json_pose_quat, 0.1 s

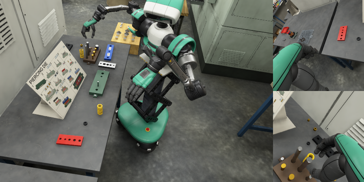R 347 -431 1047, 12 15 -98, 94 -34 6, 33, tips 15 23 125, 24 71 126, 6 72 126, -10 40 66, -21 39 60. L 499 339 1189, 0 0 -100, -100 0 0, 96, tips 15 12 123, 21 -106 124, 4 -106 125, -13 -107 122, -28 -104 102. Base. Camera 964 806 1849, -50 -51 -70, -78 61 11
{"right": {"position": [0.347, -0.431, 1.047], "rotation": [0.025, -0.813, -0.575, -0.091], "gripper": 0.033, "thumb": [0.015, 0.023, 0.125], "index": [0.024, 0.071, 0.126], "middle": [0.006, 0.072, 0.126], "ring": [-0.010, 0.040, 0.066], "little": [-0.021, 0.039, 0.060]}, "left": {"position": [0.499, 0.339, 1.189], "rotation": [0.002, 0.708, -0.707, 0.001], "gripper": 0.096, "thumb": [0.015, 0.012, 0.123], "index": [0.021, -0.106, 0.124], "middle": [0.004, -0.106, 0.125], "ring": [-0.013, -0.107, 0.122], "little": [-0.028, -0.104, 0.102]}, "base": [0.000, 0.000, 0.000]}

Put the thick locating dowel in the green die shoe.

{"right": {"position": [0.332, -0.451, 1.011], "rotation": [0.032, -0.785, -0.609, -0.107], "gripper": 0.034, "index": [0.024, 0.071, 0.125]}, "left": {"position": [0.500, 0.339, 1.189]}}
